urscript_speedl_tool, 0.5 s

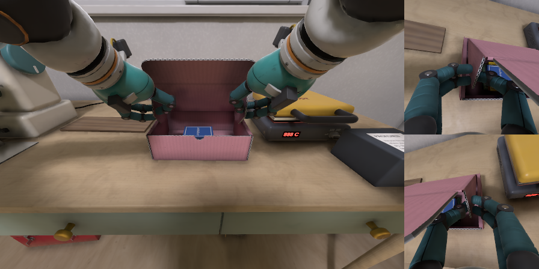R 97 109 288, -14 69 71, 98 18 2, 0, tips 0 -8 145, 12 6 145, -12 7 147. L -107 125 300, 15 70 70, 98 -18 -4, 0, tips 0 10 129, 12 -6 130, -12 -7 130. Base. Head 0 31. Camera 988, 0 52 85, 100 0 0

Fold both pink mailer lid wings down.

speedl(in_tool([0.025, 0.001, 0.026, 0.00, 0.00, 0.00]), a=5) # right
rq_move(255) # right
set_thumb([0.000, 0.000, 0.000]) # right
set_index([0.000, 0.000, 0.000]) # right
set_middle([0.000, 0.000, 0.000]) # right
speedl(in_tool([0.026, -0.002, 0.026, 0.00, 0.00, 0.00]), a=5) # left
rq_move(255) # left
set_thumb([0.000, 0.000, 0.000]) # left
set_index([0.000, 0.000, 0.000]) # left
set_middle([0.000, 0.000, 0.000]) # left
set_base([-0.043, 0.000, 0.000])
set_head([0.00, 0.00])
